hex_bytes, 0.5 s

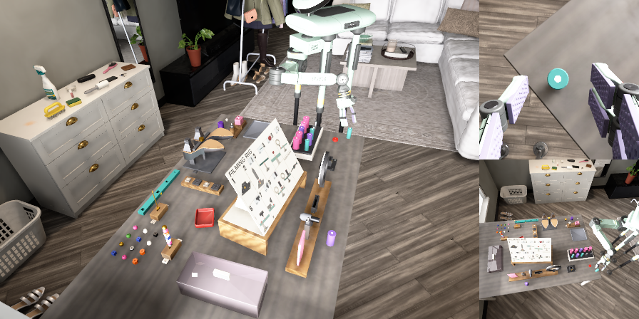R 580 958 1515, 21 89 -41, -89 0 -45, 60. Base. Camera 1063, -4 62 78, 100 6 0

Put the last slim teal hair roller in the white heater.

76F7F1AD1800800800A7D800800800
